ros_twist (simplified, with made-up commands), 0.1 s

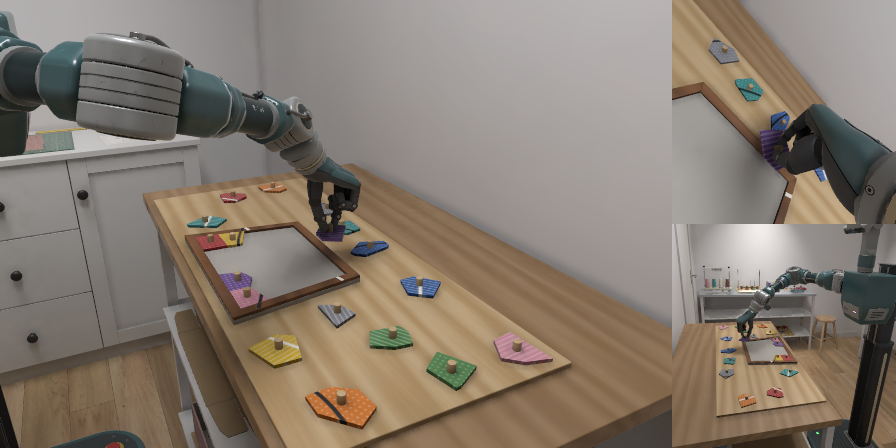R 564 -232 88, -1 -1 -100, 97 26 -1, 3, tips 15 32 124, 16 56 126, 6 44 69, -10 41 61, -22 39 56. Base. Camera 169 -1063 460, 41 83 -38, 90 -44 -1

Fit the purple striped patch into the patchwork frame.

twist: {linear: {x: -0.066, y: 0.231, z: -0.010}, angular: {x: 0.02, y: 0.00, z: 0.98}}
gripper: {position: 0.000}
thumb: {thumb_x: 0.000, thumb_y: 0.000, thumb_z: 0.000}
index: {index_x: 0.000, index_y: 0.000, index_z: 0.000}
middle: {middle_x: 0.000, middle_y: 0.000, middle_z: 0.000}
ring: {ring_x: 0.000, ring_y: 0.000, ring_z: 0.000}
little: {little_x: 0.000, little_y: 0.000, little_z: 0.000}
cmd_vel: {linear: {x: 0.000, y: 0.000}, angular: {z: 0.00}}
